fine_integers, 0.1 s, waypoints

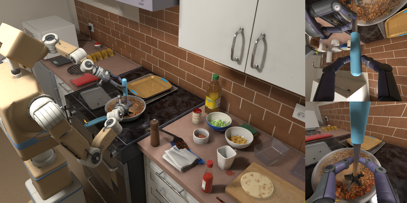R 541 -57 1043, 75 61 -25, 63 -77 0, 8, tips 0 -13 145, 0 12 146. L 544 -50 1165, 65 -51 -56, 62 79 0, 22, tips 0 19 145, 0 -20 146. Base. Camera -212 -1190 1946, 54 63 -56, 75 -66 -3
54149,-5729,104346,-20704,-7427,-16108,847,0,-1311,14479,0,1196,14612,54359,-4972,116493,7163,20742,-3726,2195,0,1889,14473,0,-1966,14586,0,0,0

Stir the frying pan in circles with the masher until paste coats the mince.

51397,852,104449,-20650,-7434,-16021,0,0,1500,12875,0,-3092,11415,51719,1585,116607,7147,20796,-3753,728,0,-1073,12921,0,2430,11791,15,-1,-4
